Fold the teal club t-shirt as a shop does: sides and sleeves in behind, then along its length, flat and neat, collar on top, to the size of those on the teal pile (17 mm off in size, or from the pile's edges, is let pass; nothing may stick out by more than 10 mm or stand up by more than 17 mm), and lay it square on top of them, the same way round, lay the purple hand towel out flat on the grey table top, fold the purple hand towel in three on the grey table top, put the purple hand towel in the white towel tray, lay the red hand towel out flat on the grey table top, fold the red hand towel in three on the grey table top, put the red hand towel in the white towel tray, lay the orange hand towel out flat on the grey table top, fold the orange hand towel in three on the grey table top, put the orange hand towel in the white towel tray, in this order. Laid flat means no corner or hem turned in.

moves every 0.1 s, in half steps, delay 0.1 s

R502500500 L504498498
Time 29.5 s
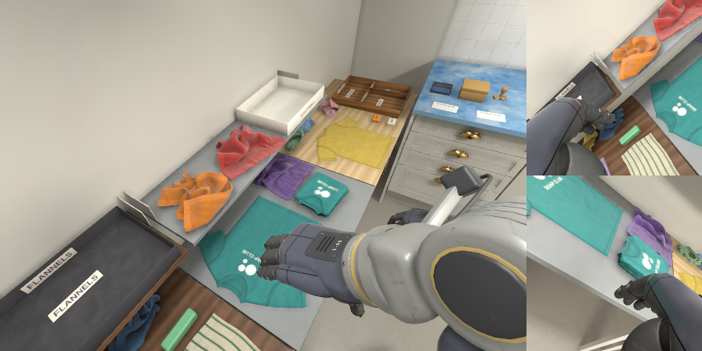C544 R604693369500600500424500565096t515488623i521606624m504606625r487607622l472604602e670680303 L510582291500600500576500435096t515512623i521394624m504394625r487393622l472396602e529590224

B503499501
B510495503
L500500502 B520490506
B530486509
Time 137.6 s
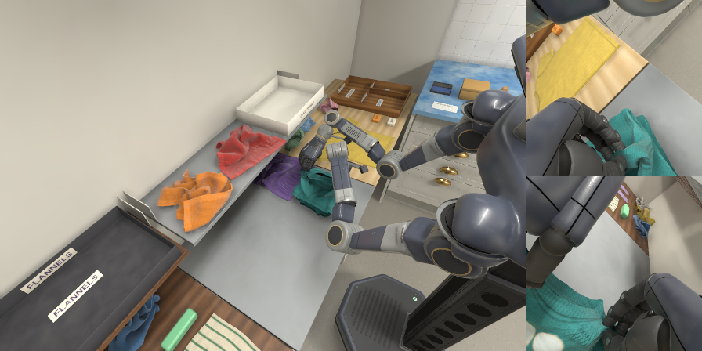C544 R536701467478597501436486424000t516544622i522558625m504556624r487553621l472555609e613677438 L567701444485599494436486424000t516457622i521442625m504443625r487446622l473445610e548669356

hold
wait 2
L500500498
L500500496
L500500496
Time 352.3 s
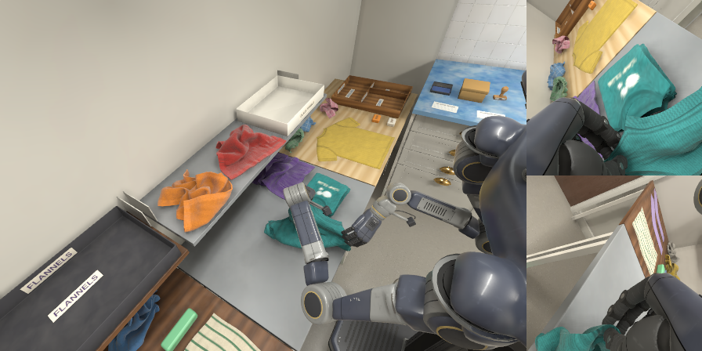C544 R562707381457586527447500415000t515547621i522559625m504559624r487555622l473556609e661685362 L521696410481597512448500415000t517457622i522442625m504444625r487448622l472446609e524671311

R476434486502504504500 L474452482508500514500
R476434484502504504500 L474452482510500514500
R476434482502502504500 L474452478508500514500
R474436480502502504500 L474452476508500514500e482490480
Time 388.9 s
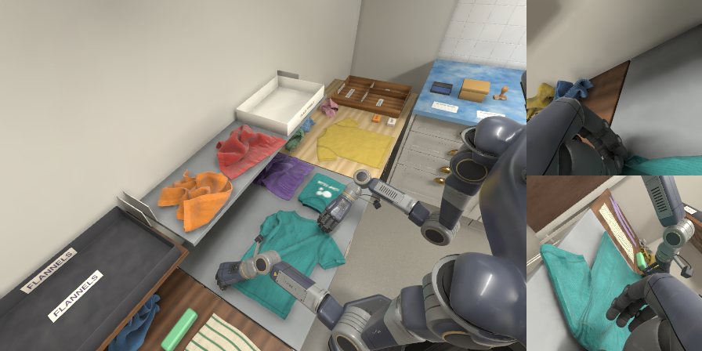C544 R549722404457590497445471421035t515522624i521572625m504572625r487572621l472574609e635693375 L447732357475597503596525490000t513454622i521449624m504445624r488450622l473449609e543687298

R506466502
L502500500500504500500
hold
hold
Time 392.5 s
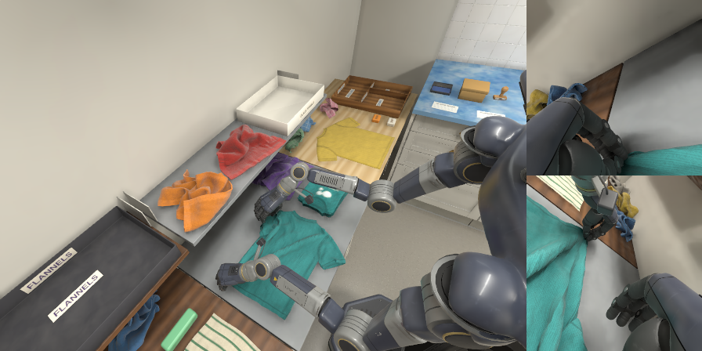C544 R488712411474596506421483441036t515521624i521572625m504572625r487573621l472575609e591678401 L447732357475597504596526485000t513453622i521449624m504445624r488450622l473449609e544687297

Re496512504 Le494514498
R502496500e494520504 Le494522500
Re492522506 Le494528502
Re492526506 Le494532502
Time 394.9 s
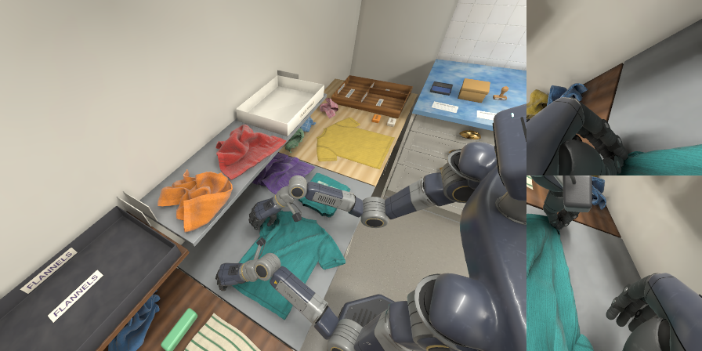C544 R481718404484599506403485483036t515521624i521572625m504572625r487573621l472575609e587696396 L447732357475597504596526485000t513453622i521449624m504445624r488450622l473449609e541706297

R494518492494530496500
R496520492494530494500
R496520494492530494500
R496518496494530496500
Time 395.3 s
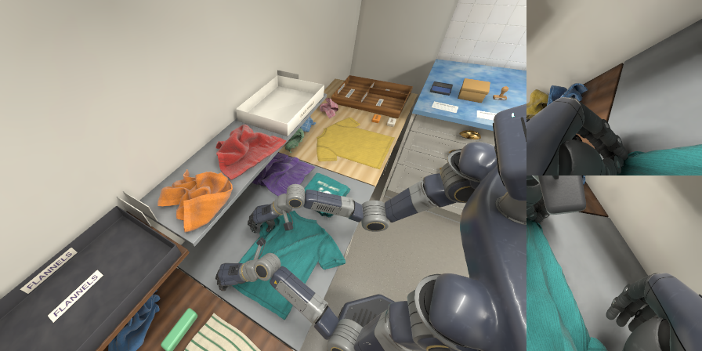C544 R480723402489599503401489506036t515521624i521572625m504572625r487573621l472575609e586696393 L447732357475597504596526485000t513453622i521449624m504445624r488450622l473449609e541706297

R498520498494528496500
R500524500496520496500
R502530500498508494500
R502532500498502492500
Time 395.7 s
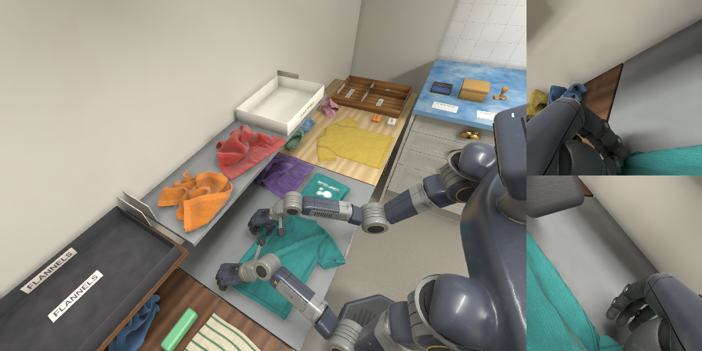C544 R479729402494600502402494521036t515521624i521572625m504572625r487573621l472575609e585695391 L447732357475597504596526485000t513453622i521449624m504445624r488450622l473449609e541706297

R502532500498504492500
R502526500498504494500
R502518500498502494500
R502510500
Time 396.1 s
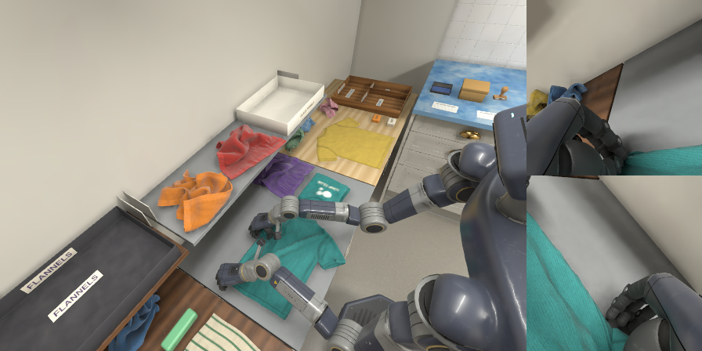C544 R479734402499600500403499523036t515521624i521572625m504572625r487573621l472575609e583694390 L447732357475597504596526485000t513453622i521449624m504445624r488450622l473449609e541706297

hold
hold
Rr500497500l500497500
Rt501505500i500498500m500499500r500494500l500495500
Rt500502500m500498500r500498500l500499500
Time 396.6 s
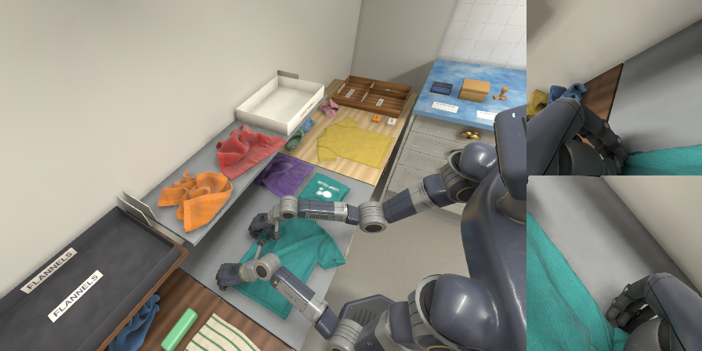C544 R479734402500600500403500524035t515522624i521572625m504572625r487570621l472572609e582693391 L447732357475597504596526485000t513453622i521449624m504445624r488450622l473449609e541706297

Rt501506499i500497499r500497500l500497500
Rt500502500i500497500m500497500r501500500l501500500
Rt501504500m500499500r500497500l500496500
Rt501510498i500495499m500498499r500497500
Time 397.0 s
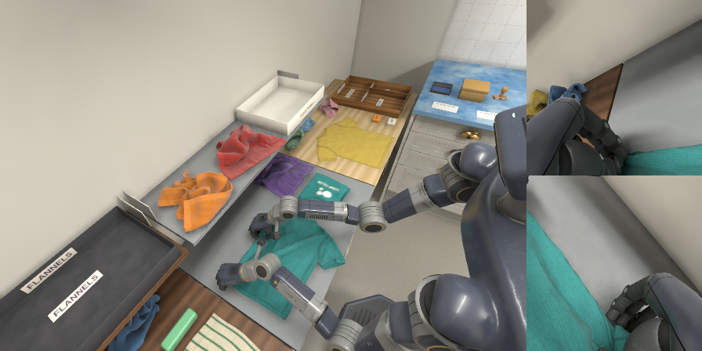C544 R479734402500600500403500524029t515524624i521568625m504569625r488568621l473570609e582693391 L447732357475597504596526485000t513453622i521449624m504445624r488450622l473449609e541706297

Rt502518496i499491498m500496499r500496500l500496500
Rm500495499
Rt501510497i500494499r500498500l500497500
Rt500505499m500496500r500497500l500497500
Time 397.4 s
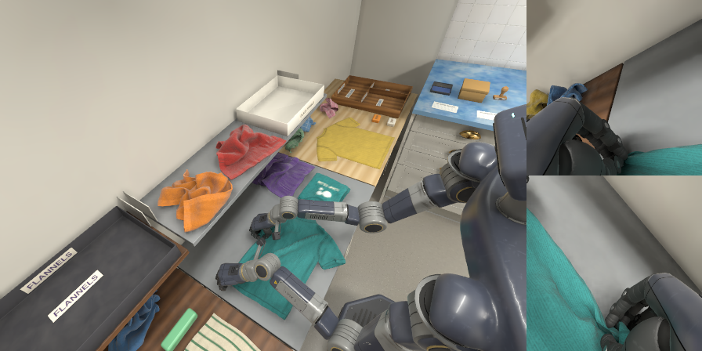C544 R479735402500600500403500524007t517541620i520560623m504565624r488564621l472566609e582694390 L447732357475597504596526485000t513453622i521449624m504445624r488450622l473449609e541706297

Rt499499501i500499500m500498500r500497500l500497500
Rt500499501i500499500m500498500r500497500l500497500
Rr500497500l500497500
Rt500500501i500498500m500498500
Rt500505498i500496499m500497499r500498500
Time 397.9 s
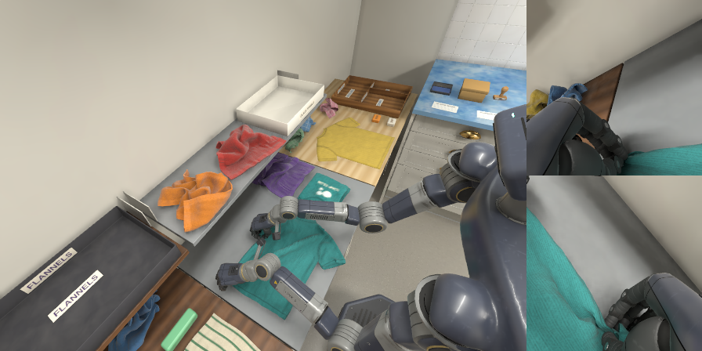C544 R479735402500600500403500523003t516542621i521558624m504562624r488559621l472561609e583694390 L447732357475597504596526485000t513453622i521449624m504445624r488450622l473449609e541706297

Rt500506498i500495499m500497499l500499500
Rt500507498i500495499m500497499r500498500l500498500
Rm500498500
Ri500495499m500498500r500498500
Rt501507498i499494498m500498500r500498500l500498500
Ri499493498m500497500
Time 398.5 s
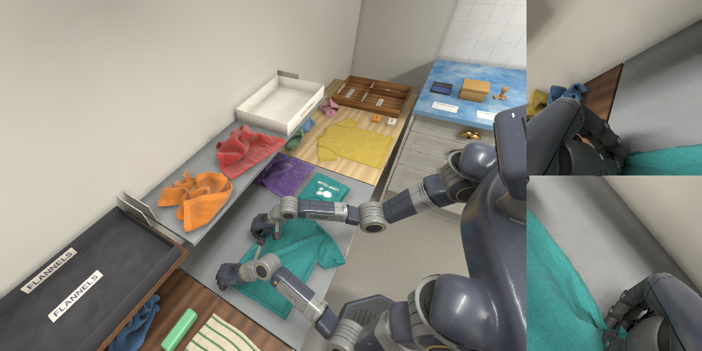C544 R479735402500600500403500523000t516543621i521558624m504558624r488556622l472558609e583694390 L447732357475597504596526485000t513453622i521449624m504445624r488450622l473449609e541706297

Rt501508497
Rr500499500l500499500
Rt501509497i500492498m500497499r500498500l500499500
hold
Rl500499500
Rt501510496i500491497m500497499r500499500l500498500
Rr500499500
hold
Rr500499500
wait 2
R500486506502502506500t500511496
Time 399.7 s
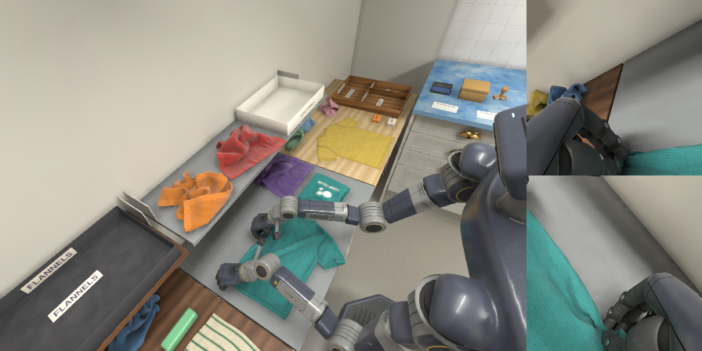C544 R479735402500600500403500523000t517543622i522557625m504556624r488553622l472555609e583694391 L447732357475597504596526485000t513453622i521449624m504445624r488450622l473449609e541706297

R498468512506504514500m500497499
R498460516506504518500
R498460516506502518500i499490497r500499500l500499500
R498458516506502518500
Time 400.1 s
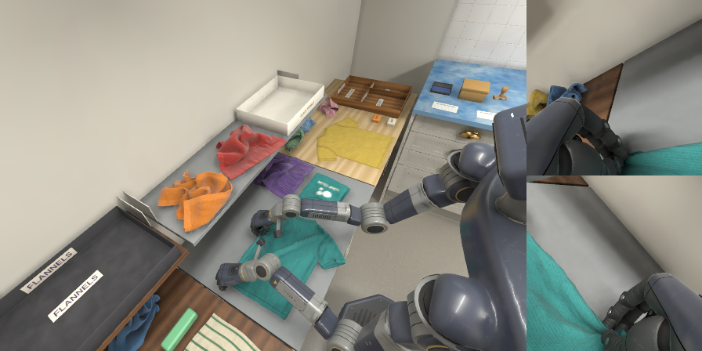C544 R478729405490599503404489526000t517544622i522557625m504554624r488553622l472555609e586696391 L447732357475597504596526485000t513453622i521449624m504445624r488450622l473449609e541706297

R498460514504502518500t500511496
R496462516504504518500m500498499r500499500
R496462516506504518500i499490496l501499500
R498460516506504518500t500512495
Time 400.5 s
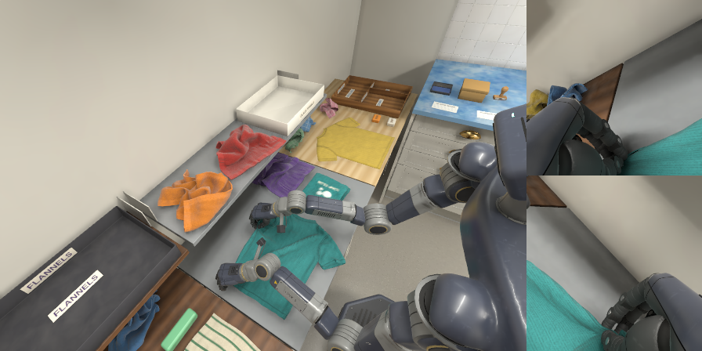C544 R476719409475596508407474527000t517544622i522557626m504554623r488551622l472554609e589698391 L447732357475597504596526485000t513453622i521449624m504445624r488450622l473449609e541706297

R498460516504504518500m500498500
R498462516504502518500
R498462516506502518500
R496460516506504518500i499489496m500498499r500499500
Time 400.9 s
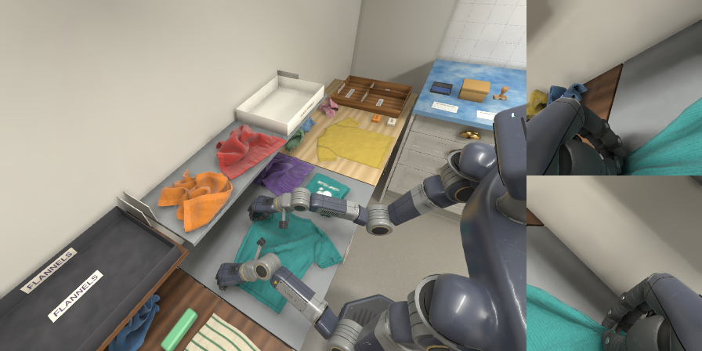C544 R475712412464593512412462528000t517544622i522557625m504554624r488551622l473553609e591700391 L448732357475597504596526485000t513453622i521449624m504445625r488450622l473449609e541706297

R498464516504504516500
R500476510504502510500 Lm500505498
hold
hold
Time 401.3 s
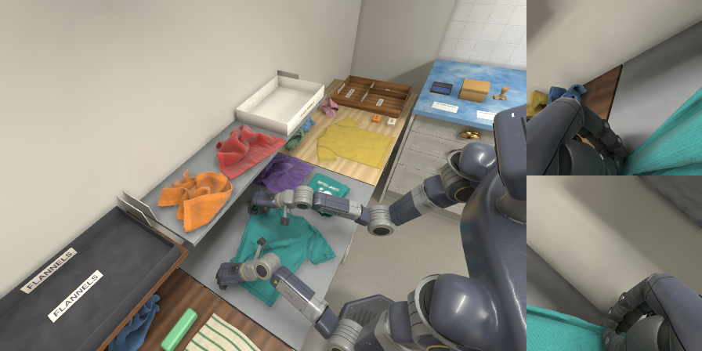C544 R474706414456588515416453528000t517544622i522557626m504553624r488550622l473553609e591700391 L448732358475597504595526485000t513453622i521449624m504445625r488450622l473449609e541706297

Lr500501500
hold
R504496504
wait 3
R490508508 L494492498500500502500
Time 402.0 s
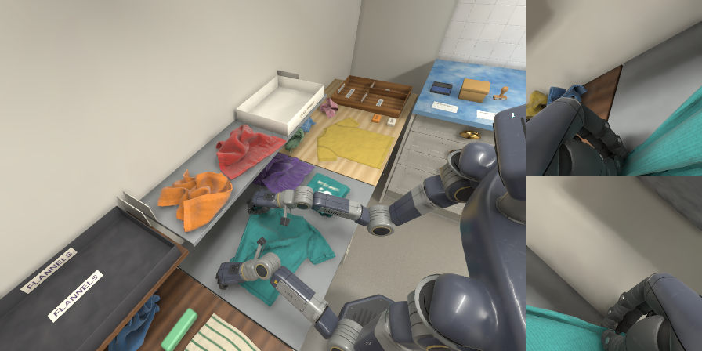C544 R474706414456588515416453528000t517544622i522557626m504553624r488550622l473553609e591700391 L448732358475597504595526485000t513453622i521449624m504445625r488451622l473449609e541706297

R476518512500502500500 L488482504500502504500
R470522512 L486478508500502504500
R472524510500502500500 L488480510500504506500
R474526512 L488486508500504506500
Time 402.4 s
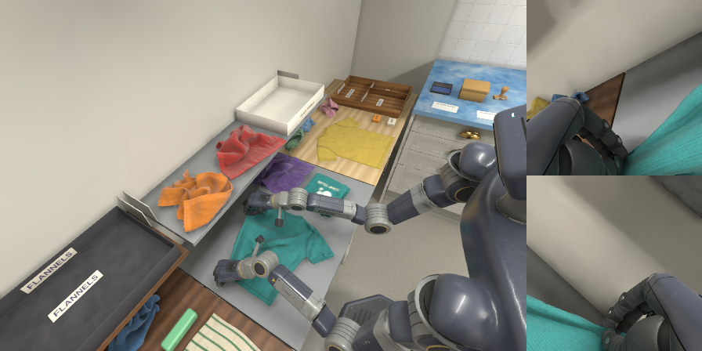C544 R467711416456588516416453529000t517544622i522557626m504553624r488550622l473553609e587697392 L445728360472596506594529483000t513453622i521449624m504445625r488451622l473449609e539704298

R478526512 L488490508500504506500
R480526514500502502500 L488494510
R482528514 L490498510500502502500
R482528514500502500500 L490498508500502502500
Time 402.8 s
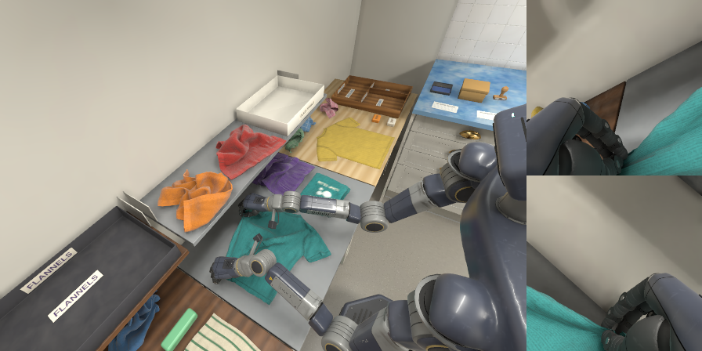C544 R462717419456588516417453530000t517544622i522556626m504553624r488550622l473553609e584694392 L442727362469595506593531481000t513453622i521449624m504445625r488451622l473449609e537703299

R482528514 L488500508500502502500
R484528514500502500500 L488502508500502502500
R486530514 L490506508500502502500
R486530514500502500500 L490506508502502504500
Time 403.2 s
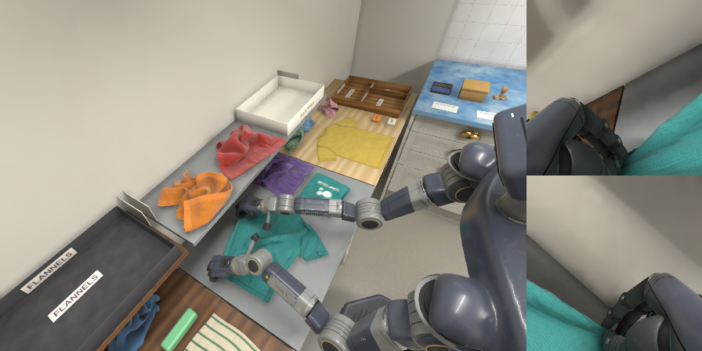C544 R458724422456588517417453531000t517544622i522556625m504553624r488550622l473553609e579690393 L439728364468595507592532480000t513453622i521449624m504445625r488451622l473449609e535702300

R486530516500504502500 L490510508
R490532516 L490514508500502502500
R492530512500502500500 L492514506
R498516508 L496510504
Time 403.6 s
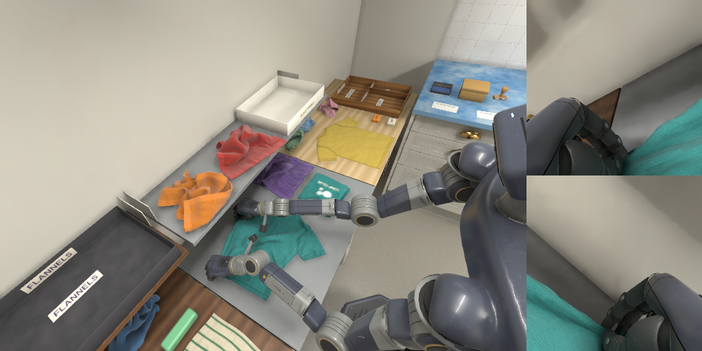C544 R454732426456588517418453533000t517544622i522556625m504553624r488550622l473553609e574684393 L436731366467594507592534479000t513453622i521449624m504445625r488451622l473449609e533701301

R502502500
hold
hold
hold
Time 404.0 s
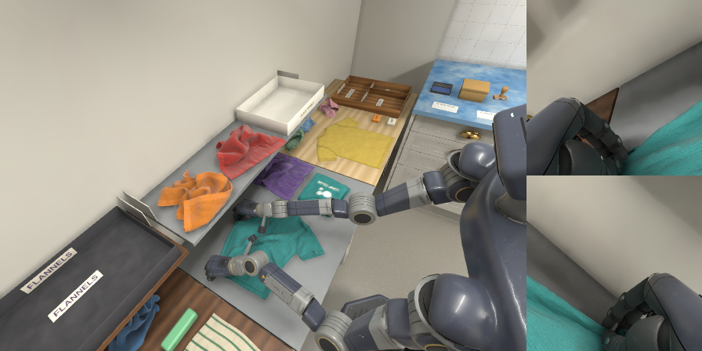C544 R454732425456588518418453533000t517544622i522556625m504553624r488550622l473553609e573683393 L436732366467594508592534479000t513453622i521449624m504445625r488451622l473449609e533701301

R506498502
hold
L502496502
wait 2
R508480500 L496498502500504502500
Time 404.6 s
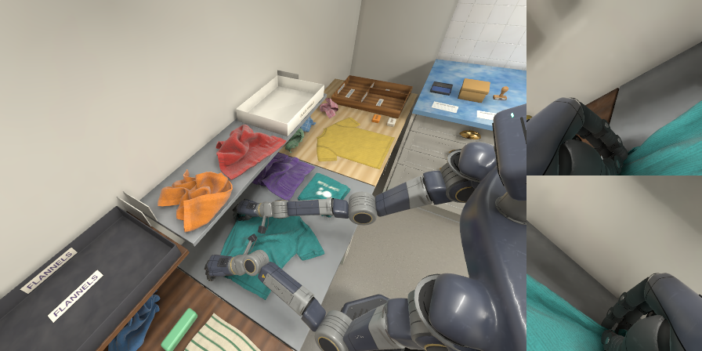C544 R454732426457588518418453533000t517544622i522556625m504553624r488550622l473553609e573683393 L436732366467594508592534479000t513453622i521449624m504445625r488451622l473449609e533701301

R512462498 L488496506500506502500
R516458494 L486496506500506500500
R518464492 L488496506500506500500
R518470490 L490496504500506500500
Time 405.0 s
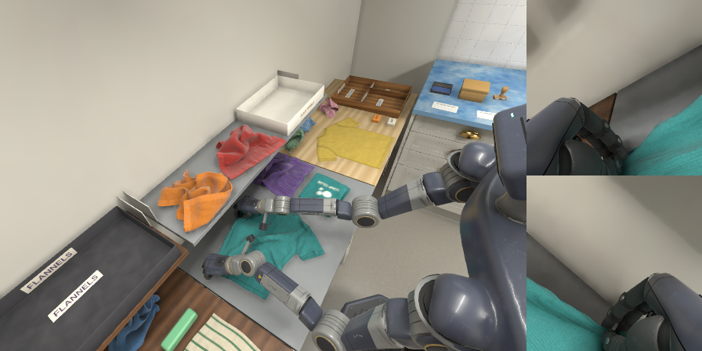C544 R456725424456588518418453533000t517544622i522556625m504553624r488550622l473553609e577688392 L432731368467594509590534475000t513453622i521449624m504445625r488451622l473449609e531699302

R520474488 L492496504500506500500
R524478486 L494498504500506500500
R528482484500502500500 L496498504500506500500
R532486480 L496498504500506500500
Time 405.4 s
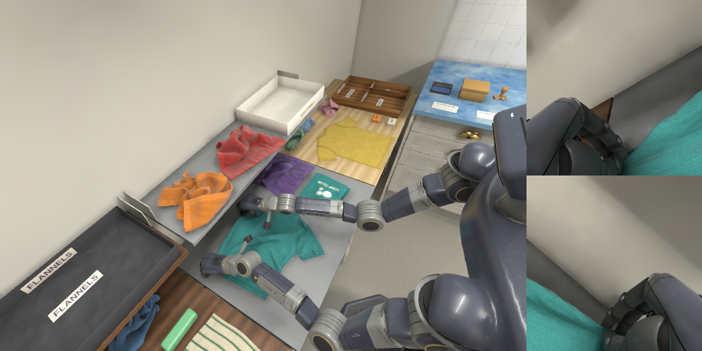C544 R461720421457588518418453533000t517544622i522556626m504553624r488550622l473553609e582693391 L430731369468594511589534470000t513453622i521449624m504445625r488451622l473449609e529697302

R536488478500504500500 L496498502500506500500
R536490478 L498498500500506502500
R536492480500502500500 L500498500500506502500
R534500482500504500500 L502498500500504500500
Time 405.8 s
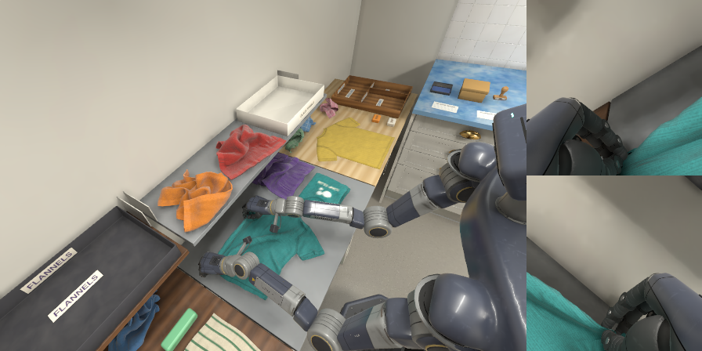C544 R468718417457588519419453535000t517544622i522557626m504553624r488550622l473553609e589699387 L430731369468594512588534466000t513453622i521449624m504445625r488451622l473449609e528697301

R530508482 L502498500500504500500
R528516482500502500500 L502500500
R528522482500504500500 L502500498500502500500
R528524484 L502500500500504500500
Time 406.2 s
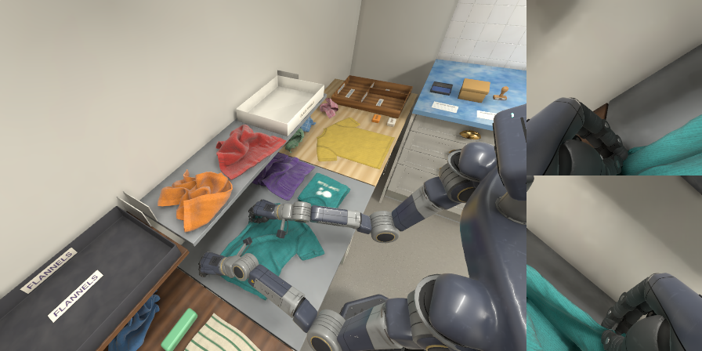C544 R474722413457588520420453537000t517544622i522557626m504553624r488550622l473553609e595703384 L430731369468594513587534464000t513453622i521449624m504445625r488451622l473449609e527697301

R524524486500502500500
R522522488 L500500498
R520522490
R516522490 L502500498
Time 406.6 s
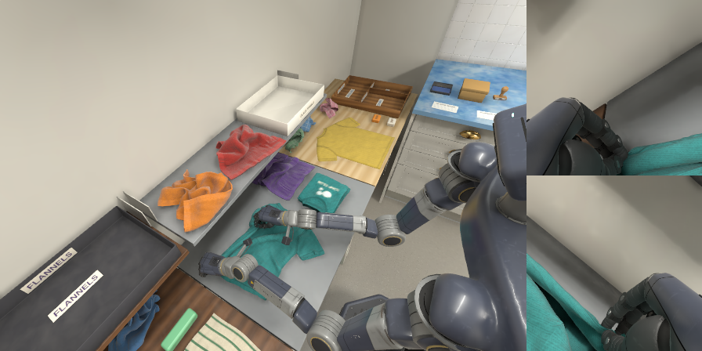C544 R479727410458588520420453538000t517544622i522557626m504553624r488550622l473553609e600706383 L429732369469594513586534463000t513453622i521449624m504445625r488451622l473449609e527696301

R512520490 L502500500
R510514494
hold
hold
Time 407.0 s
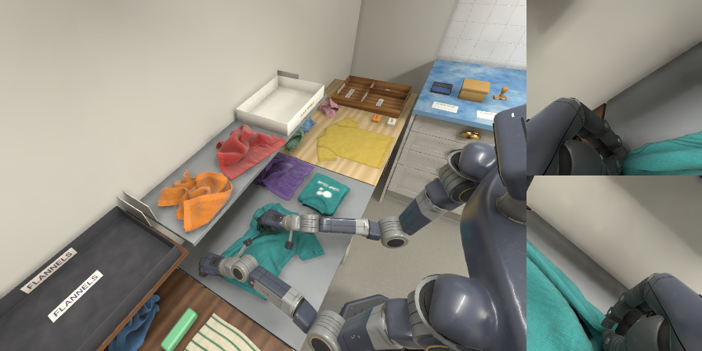C544 R480730408458588520420453538000t517544622i522557626m504553624r488550622l473553609e601707382 L429732370469594514586534463000t513453622i521449624m504445625r488451622l473449609e527696301

hold
L502494498
R502494500 L508476496502504504500
R502490500 L512458492502506506500
R502486498 L516450490502508508500
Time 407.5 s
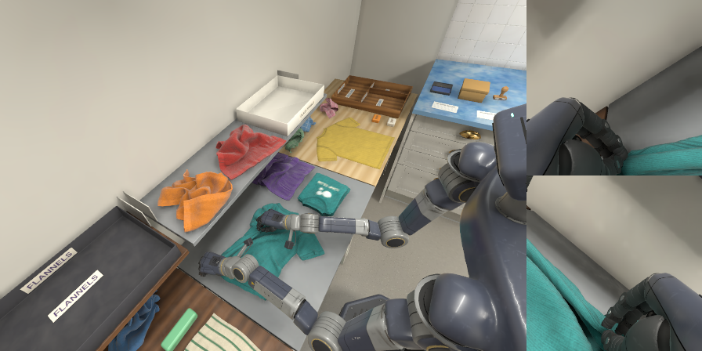C544 R480729408458588520420453538000t517544622i522557626m504553624r488550622l473553609e601707382 L430728369467593515585536462000t513453622i521449624m504445625r488451622l473449609e528698299

R502488498 L518450490504508508500
R502488500 L520454490504508506500
R502488500 L522456490504508506500
R502490500 L524460488502510506500
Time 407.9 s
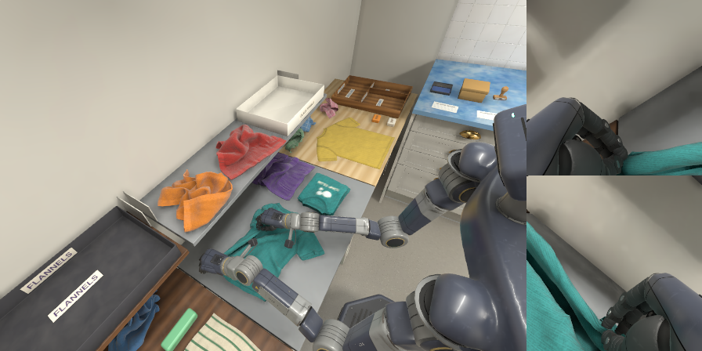C544 R480727408458588520420453538000t517544622i522557626m504553624r488550622l473553609e601706382 L434718367463591520580542458000t513453622i521449624m504445625r488451622l473449609e531700294

R502490498 L528462488502512504500
R502490498 L528464486502512504500
R502490498 L532466486502512502500e506508476
R502490498 L534470486502512502500e508508476
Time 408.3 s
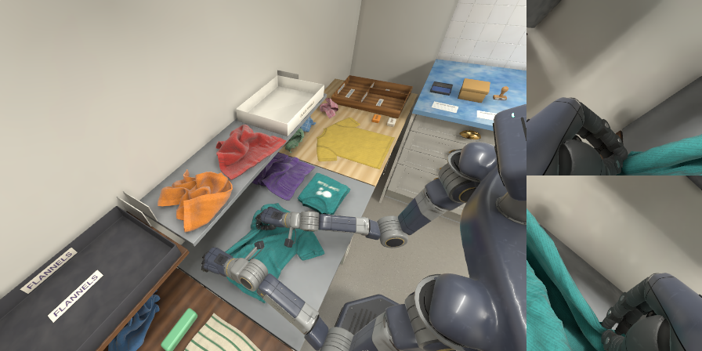C544 R480725408458588520420453538000t516544622i522557626m504553624r488550622l473553609e600707382 L441709364463589525575545451000t512453622i521449624m504445625r488451622l473449609e534702289

R502490500 L536470484502512504500e514508480
R502490500 L540474484502512504500e518510482
R502490500 L538478486502510502500
L524486492
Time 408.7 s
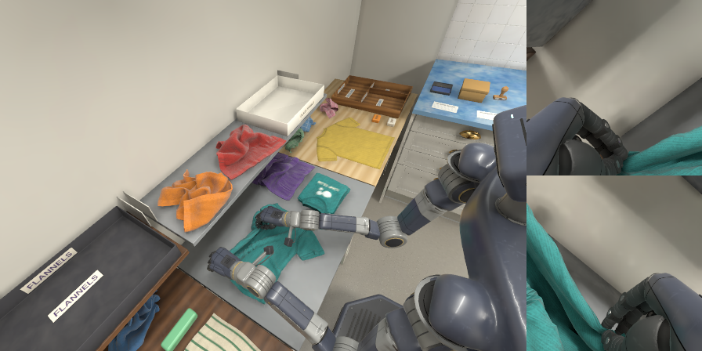C544 R480723408458588520420453538000t516544622i522556626m504553624r488550622l473553609e600707382 L448704361463588529570547446000t512453622i521449624m504445625r488451622l473449609e538705285

L510494498500502500500
hold
L502498500
hold
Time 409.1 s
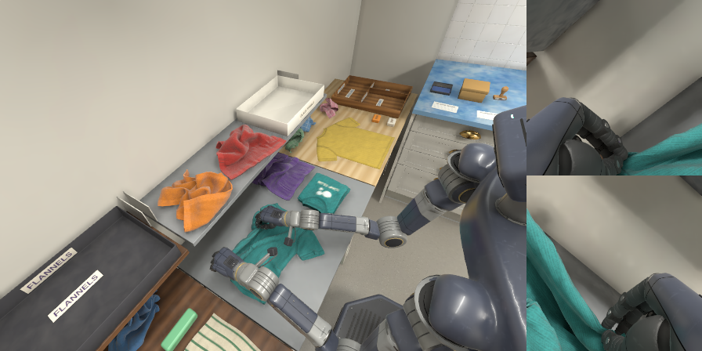C544 R480723408458588520420453538000t516544622i522556626m504553624r488550622l473553609e600707382 L449704360463588529570547446000t512453622i521449624m504445625r488451622l473449609e539705285

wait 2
R506502498 L516516488
R512504494 L530532478
R514506492 L536538474
R512506494 L534536476
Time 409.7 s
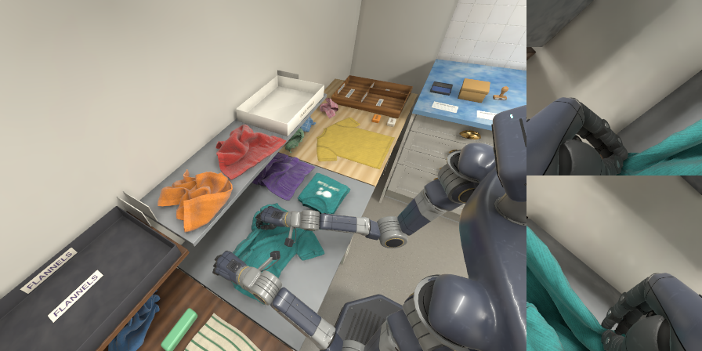C544 R481724407458588520420453538000t516544622i522556626m504553624r488550622l473553609e601707382 L452709357463588529569547446000t512453622i521449624m504445625r488451622l473449609e547708284

R510506494 L530536478
R510506494 L526534480
R510508494 L524534482498500498500
R510508494 L524530482
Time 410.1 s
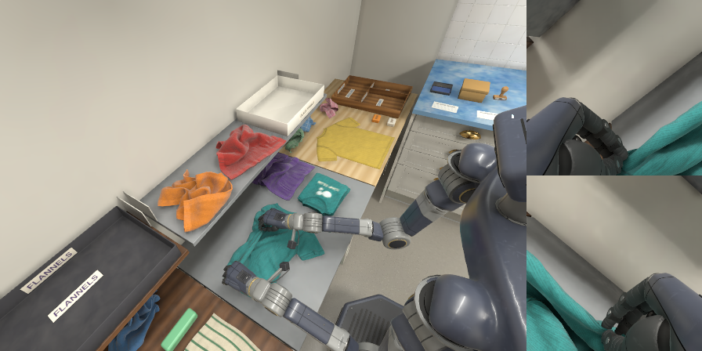C544 R483726406458588520420453538000t516544622i522556626m504553624r488550622l473553609e603708381 L458717352463588529570547446000t512453622i521449624m504445625r488451622l473449609e557712284

R510506496 L522530482498500498500
R510506496 L520530484496500496500
R510508494 L520528486
R510508496 L518528486498500498500
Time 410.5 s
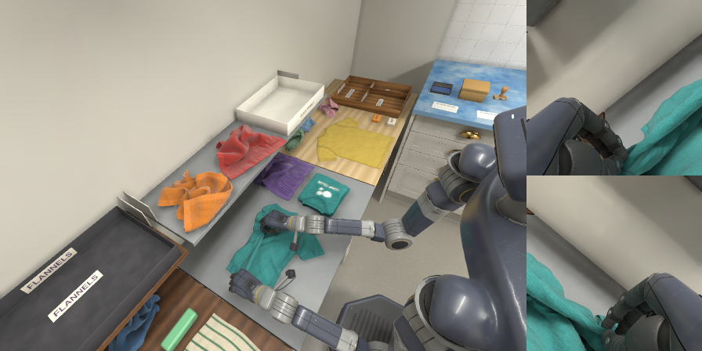C544 R485728404458588520420453538000t516544622i522556626m504553624r488550622l473553609e605709381 L463724349465590527570544445000t512453622i521449624m504445625r488451622l473449609e565713285

R508508496 L516526486498500498500
R508508496 L514524488498500498500
L510514494498500498500
L504504498
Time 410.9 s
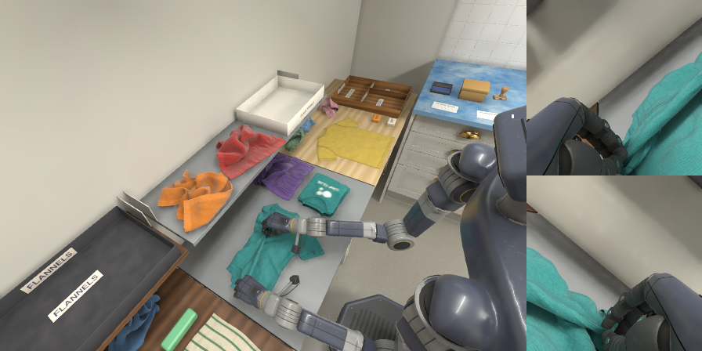C544 R486730403458588520420453538000t516544622i522556626m504553624r488550622l473553609e607710381 L466730346466590526571543444000t512453622i521449624m504445625r488451622l473449609e569714286

hold
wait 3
Rt500507497i499492497m501500500r500502500l499502500 Lt504495498i500503499m501503499r500497500l499498500
Rt499498501i499498499m500502501r500506500l499505500 Lt503505501i500498500m500500499r500493500l500495500
Rt499493502i499501500m500504502r500507500l500506500 Lt503510503i500494501m500498500r500492500l498492500
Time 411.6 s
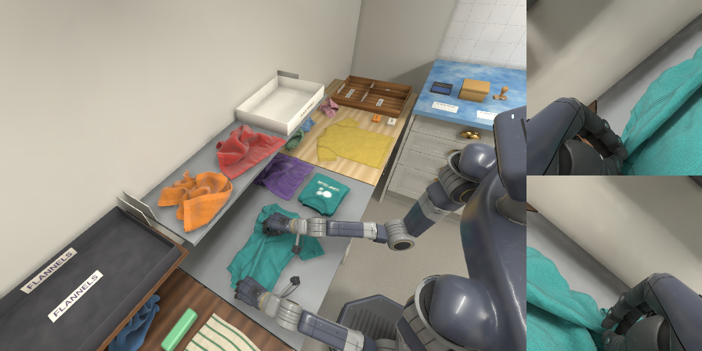C544 R486730403458588520420453538000t516543622i522557626m504554624r488551622l472554609e607710381 L466730346467591526571542444000t513453622i521448625m504445625r488450622l472448609e569714286

Rt499492502m500504501r500506500l500505500 Lt502511503m500498500r500494500l500495500
Rt499493501 Lt502509502l500496500
Rt500494500i500504500m500504500r500504500l500505500 Lt500506500i500495500m500496500r500495500l501495500
hold
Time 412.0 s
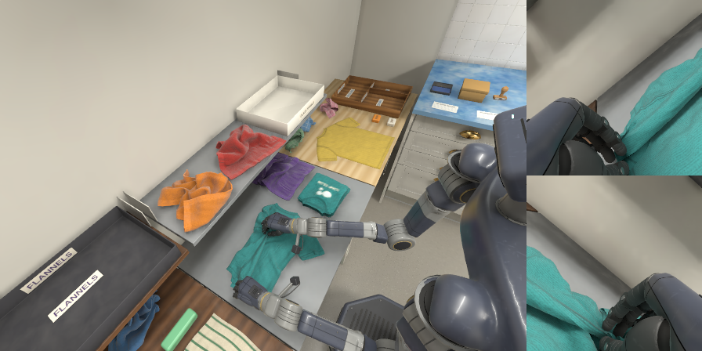C544 R486730403458588520420453538007t515535624i521557625m504558625r488558621l472560609e607710381 L466730346467591526571542444007t515465625i521443625m504442625r488442622l472441609e569713286

Rt500498500 Li500497500
Rr500501500
Rt500497500i500503500m500504500r500504500l500503500 Lt500503500i500497500m500497500r500497500l500496500
Ri500503500 L502496500m500497500
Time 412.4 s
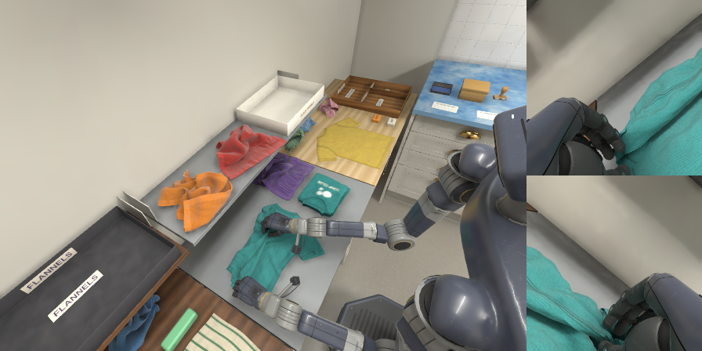C544 R486730403458588520420453538016t515531624i521562625m504563625r488563621l472565609e607710381 L466730346467591526571542444016t515469624i521438625m504438625r488437622l472435609e569714286

hold
hold
Rt500496500i500504500m500503500r500503500l500504500 Lt500504500i500496500m500496500r500496500l500497500
R502496500r500503500
hold
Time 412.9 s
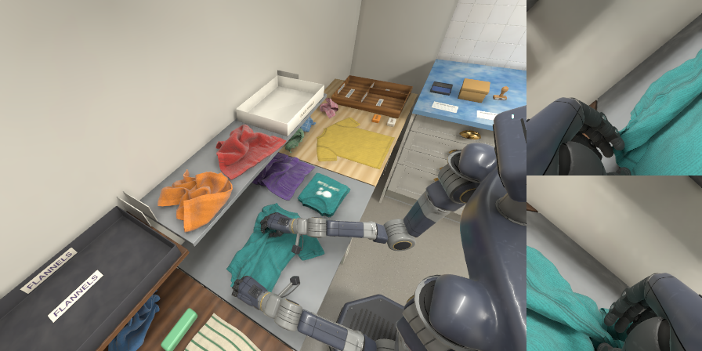C544 R486730403458588520420453538023t515528624i521566625m504566625r488566622l472568609e607710381 L466730346467591526571542444022t515472624i521435625m504434625r488434622l472432609e569713286

hold
R504496500t500498500i500502500m500502500r500502500l500502500 L504496500t500502500i500498500m500498500r500498500l500498500
R504488500498502496500 L504488498498500498500
R508478500496502492500t500497500i500503500m500503500r500503500l500503500 L506480496496500496500t500503500i500497500m500497500r500497500l500497500
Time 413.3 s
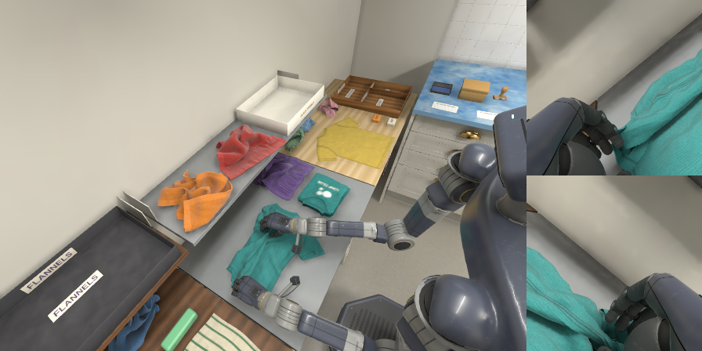C544 R486729403458589520420454538028t515526624i521568625m504568625r488568622l472571609e606709381 L466729346467591526571542444028t515474624i521432625m504432625r488431622l472430609e568713286

R510466500496500492500 L506470494496500494500
R512458500496498492500t500497500i500503500m500503500r500503500l500503500 L506462492496500494500t500503500i500497500m500497500r500497500l500497500
R512458500496498492500 L506460490494500494500
R512462504496500492500r500502500 L504462492494500494500
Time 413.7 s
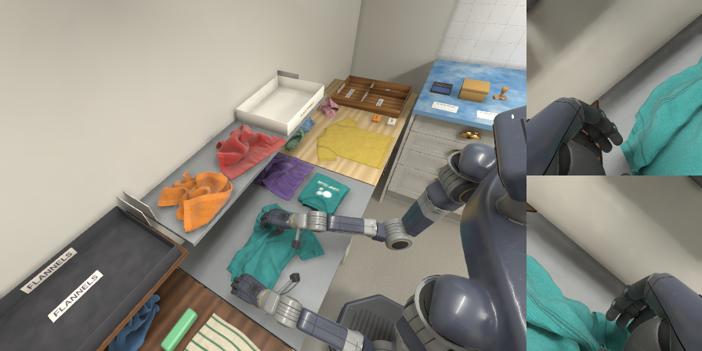C544 R489721403464592517417461539034t515522624i521572625m504572625r488572622l472574609e604708381 L467722344472593522573536442035t515478624i521428625m504428625r488428622l472426610e564713285

R510468510496498492500 L498466496494500492500
R508472516496496492500 L494470498494500492500
R510476522496496492500 L490474500494500492500e446484484
R512476526498494492500 L486474500494500490500
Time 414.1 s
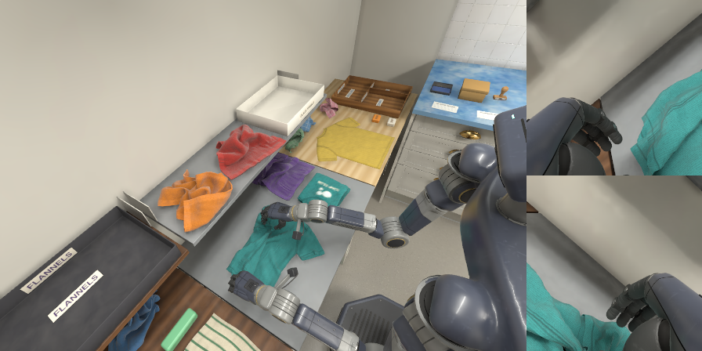C544 R490715406469594514414466539035t515522624i521572625m504572625r487573622l472575609e600707383 L466716343477595518575530441035t515478624i521428625m504428625r488427622l472426609e554711282

R514478532498494492500 L482474500492500490500
R514478538496494492500 L480476504492500492500
R516480544496496492500 L476478506494500492500
R518482548496496492500 L472478506494500492500
